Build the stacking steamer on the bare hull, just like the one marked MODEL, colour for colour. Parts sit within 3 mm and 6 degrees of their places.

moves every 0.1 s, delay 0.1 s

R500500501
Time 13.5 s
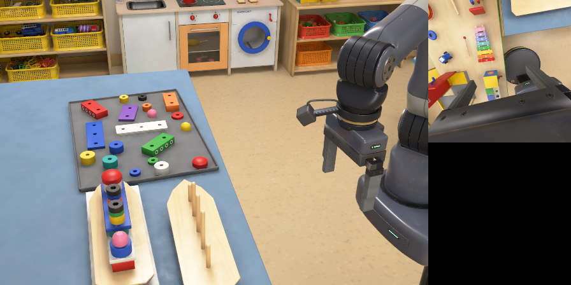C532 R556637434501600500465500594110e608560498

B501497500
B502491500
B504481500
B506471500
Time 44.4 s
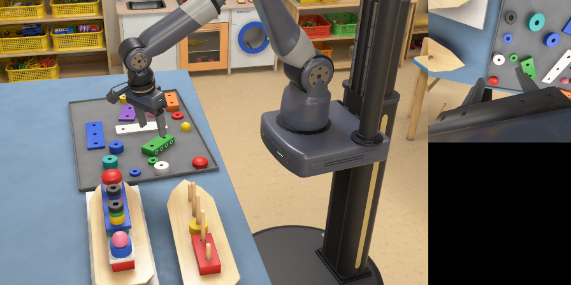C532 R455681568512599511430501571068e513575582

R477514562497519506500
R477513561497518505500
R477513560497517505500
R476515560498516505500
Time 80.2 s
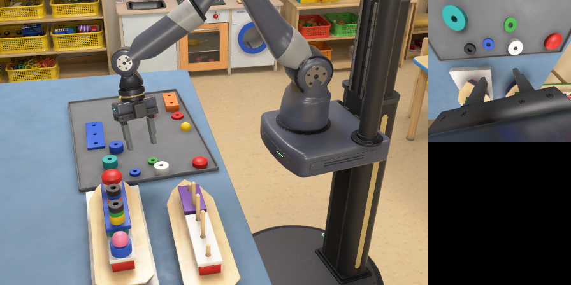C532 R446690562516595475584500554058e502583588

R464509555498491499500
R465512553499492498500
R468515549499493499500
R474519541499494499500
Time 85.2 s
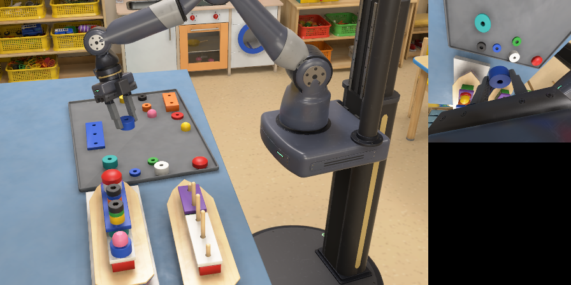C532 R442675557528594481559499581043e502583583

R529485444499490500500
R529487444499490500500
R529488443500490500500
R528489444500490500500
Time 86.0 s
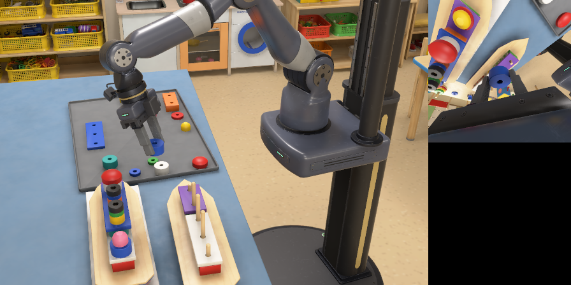C532 R468665508532594490531499595043e514583559

R530497442499490499500
R529501444499492500500
R528503447499492500500
R526506452499493500500
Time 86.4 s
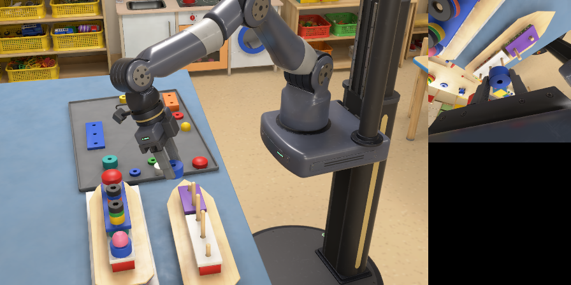C532 R482665480534594495515499599043e517592545

R523510456499495500500
R520515462499495500500
R517519468500496500500
R513523476500497500500
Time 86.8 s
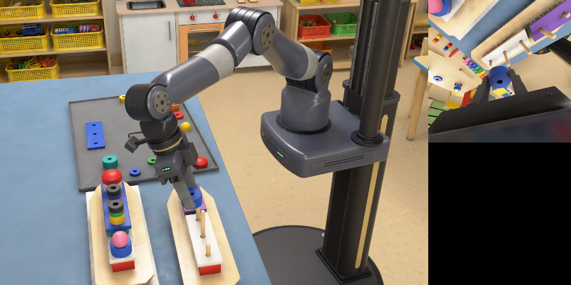C532 R491671462534594498508499600043e519605533

R510527483499497500500
R506525490
R503520495
R501512499
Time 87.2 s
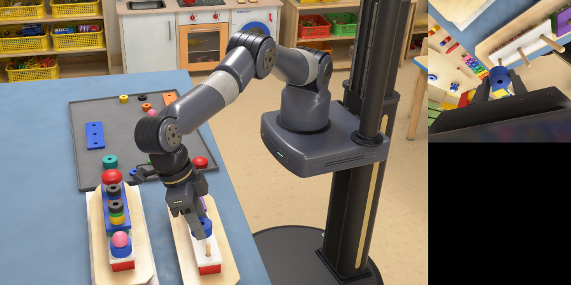C532 R494681457534594498505500600043e519613528

hold
hold
hold
hold
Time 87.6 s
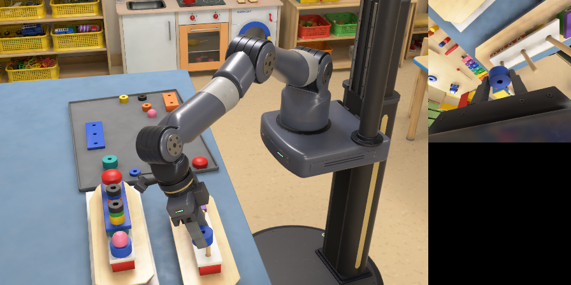C532 R494684456534594498505500600043e519613528

hold
R500498503
hold
hold
hold
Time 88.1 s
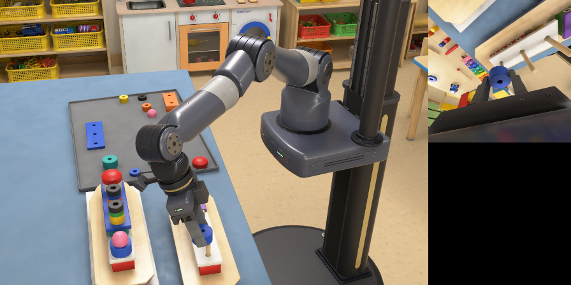C532 R493683457534594498505500600043e519613528

R504501504
R508502506501500500500
R508503506
R506504504
R504506503
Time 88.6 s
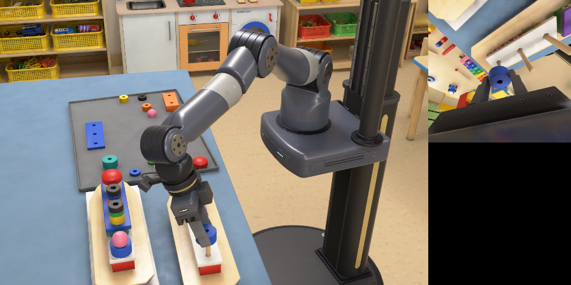C532 R496685459534594499505499600043e520609529

R502507502
R501507501
R500508501
R501512501
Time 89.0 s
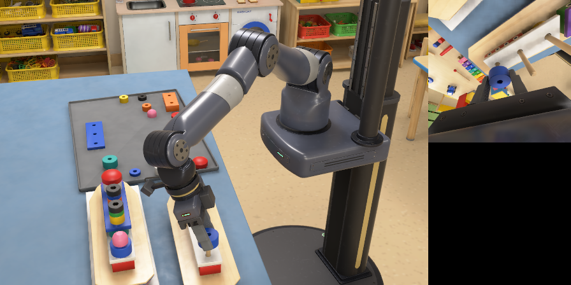C532 R497688459534594499505499600043e520610528

R501516502
R501515501
R500510501
R500505502
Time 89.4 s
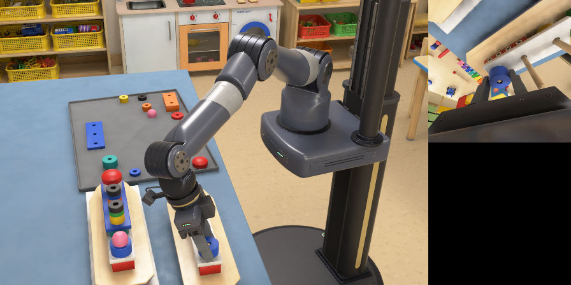C532 R497695459534594499505499600043e520613527

hold
hold
hold
R501499501500500500510
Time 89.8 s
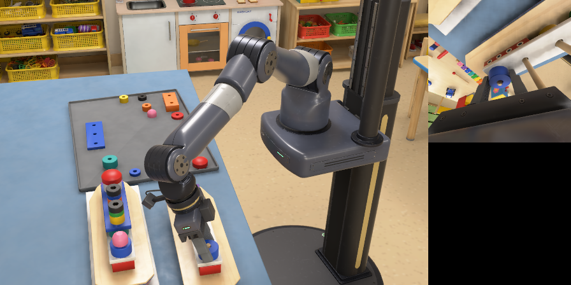C532 R497696459534594499505499600043e519613527

R501499501500500500508
hold
hold
R500494501
R500485502
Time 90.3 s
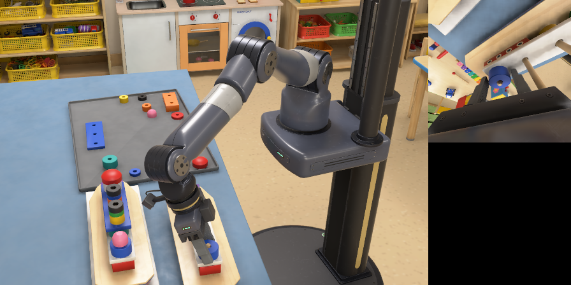C532 R497695459535594499505499600051e520613527

R500474502499500500500
R501465503
R500461505
R499463511500499501500
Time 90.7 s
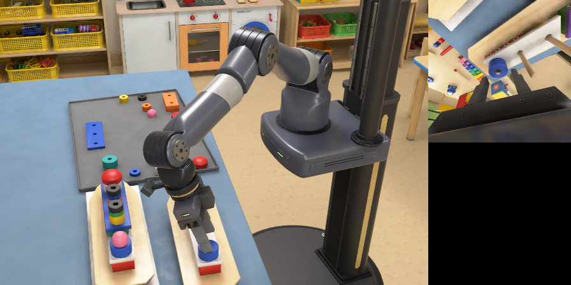C532 R496682460534594498505500600051e521606530

R498468519
R497474527
R496480535500499500500
R495484542500498501500
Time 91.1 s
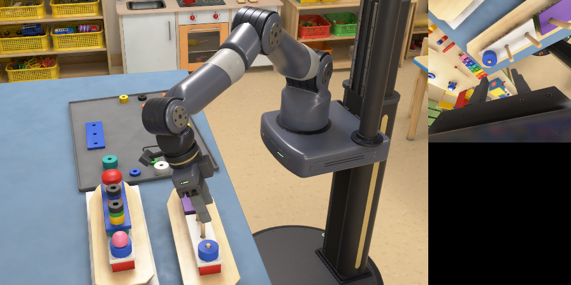C532 R495671468534594498504500600051e522594539

R493488549
R492492555501498501500
R492497560501498502504
R492500563500498502500
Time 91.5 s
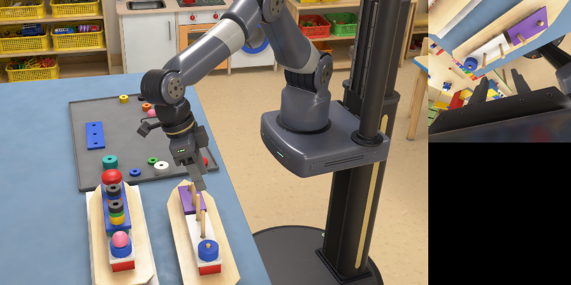C532 R492667490532595500502500600051e525580553

R491503564500497501500
R491506564501497502500
R491508565501497502500
R491509564501497502500
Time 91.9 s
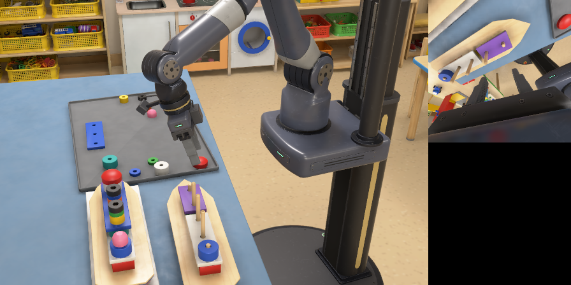C532 R487670521529596501497500600055e527572567

R491510564500497502500
R491511564500497502500
R491511563501497502500
R490512564501497502500
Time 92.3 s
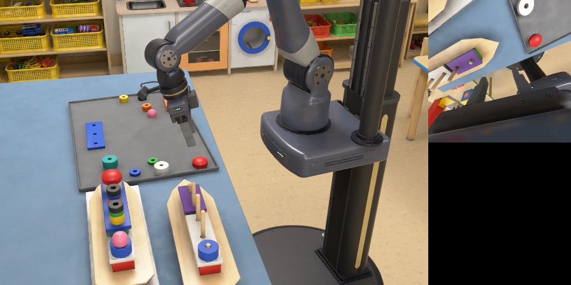C532 R483674545527596501494501600055e528568579

R490512563501497503500
R490512563500497503500
R491511563500497502500
R491511563501497502500
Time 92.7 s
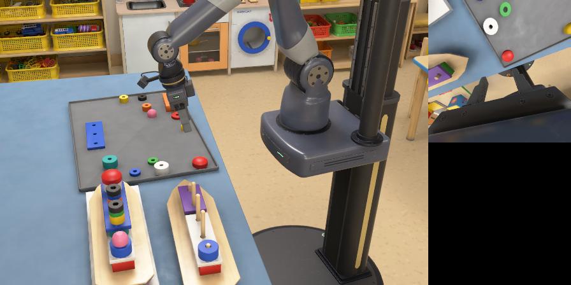C532 R479680576524597502489501599055e526566589

R490512563501497502500
R489512564501497502500
R490512565501497502500
R490512564501497502500
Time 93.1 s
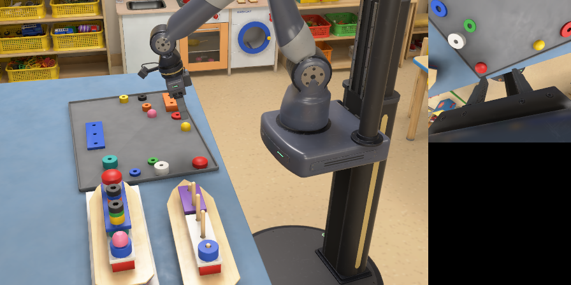C532 R475685603521598503484500599055e522568600

R490512563500498502500
R489514564500498502500
R490516562501498502500
R490519560501498501500
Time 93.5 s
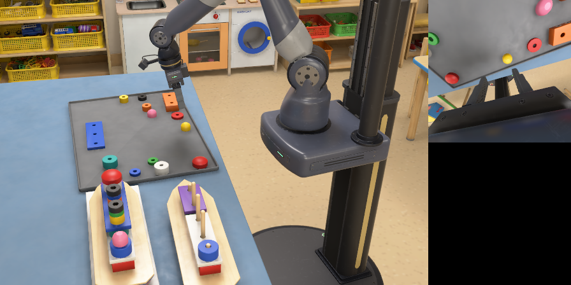C532 R471690627519598503481501598055e516573612

R492521552501498501500
R493523541
R495522526
R497519513
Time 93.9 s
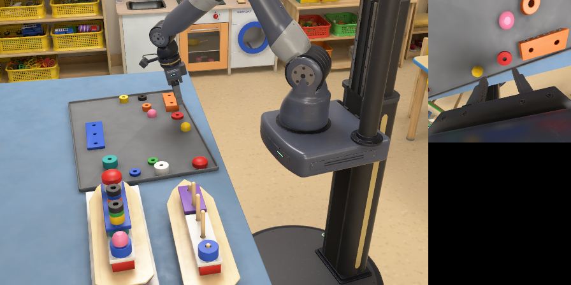C532 R468700647518598503479500598055e509580623

R499512505
hold
hold
hold
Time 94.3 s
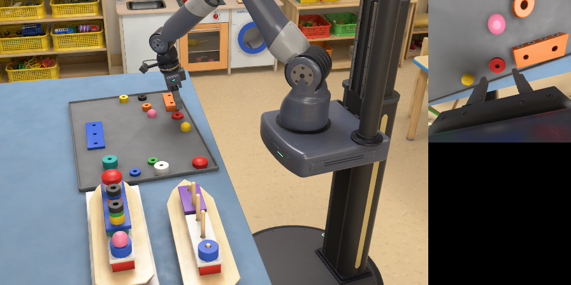C532 R467704650517598504479500598055e507582624

R500500500
R500501500
R500507499
R500514498
R500519498
